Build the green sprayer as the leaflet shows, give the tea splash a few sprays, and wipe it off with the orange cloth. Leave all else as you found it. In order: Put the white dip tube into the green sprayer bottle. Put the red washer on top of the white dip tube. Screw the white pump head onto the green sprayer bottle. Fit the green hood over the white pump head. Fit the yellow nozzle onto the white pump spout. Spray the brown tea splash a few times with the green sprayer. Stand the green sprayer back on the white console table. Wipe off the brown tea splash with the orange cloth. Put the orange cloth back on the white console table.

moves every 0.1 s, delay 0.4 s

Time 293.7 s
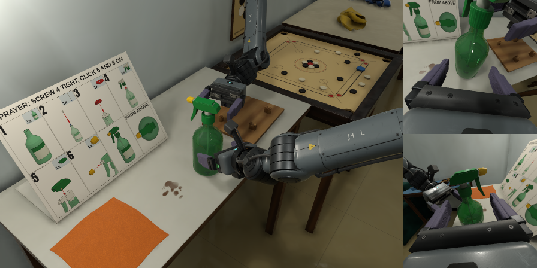C539 R505636439452507412412500548090e545576550 L509653418460550576588500547093e592568344

hold
hold
hold
hold
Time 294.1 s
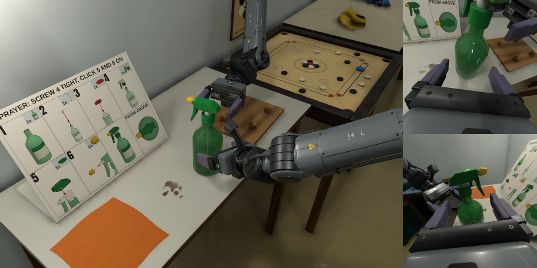C539 R505636439452507412412500548090e545576550 L509653418460550576588500547093e592568344

hold
hold
hold
hold
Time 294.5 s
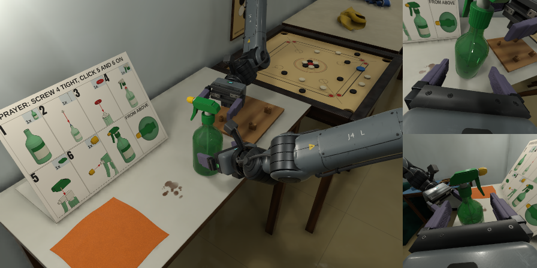C539 R505636439452507412412500548090e545576550 L509653418460550576588500547093e592568344

hold
hold
hold
hold
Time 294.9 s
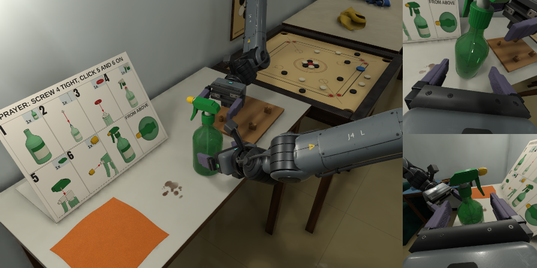C539 R505636439452507412412500548090e545576550 L509653418460550576588500547093e592568344

hold
hold
hold
hold
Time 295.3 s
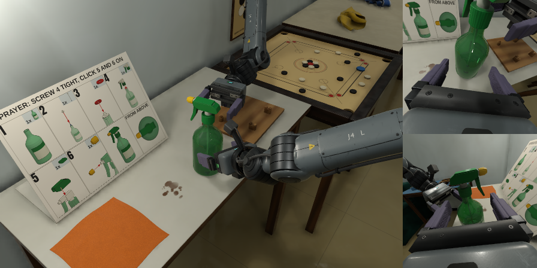C539 R505636439452507412412500548090e545576550 L509653418460550576588500547093e592568344

hold
hold
hold
hold
